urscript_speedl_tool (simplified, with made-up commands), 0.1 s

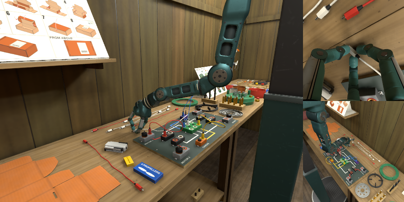R -91 378 813, -32 94 10, 90 34 -26, 15, tips 0 -17 152, 13 8 152, -13 7 152. Base. Camera 396, -1 27 96, 100 3 0

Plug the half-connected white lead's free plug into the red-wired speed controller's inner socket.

speedl(in_tool([-0.006, -0.008, 0.003, 0.00, 0.00, 0.00]), a=5)
rq_move(255)
set_thumb([0.000, 0.058, -0.025])
set_index([-0.035, -0.019, -0.030])
set_middle([0.080, -0.046, -0.028])
set_base([0.000, 0.000, 0.00])
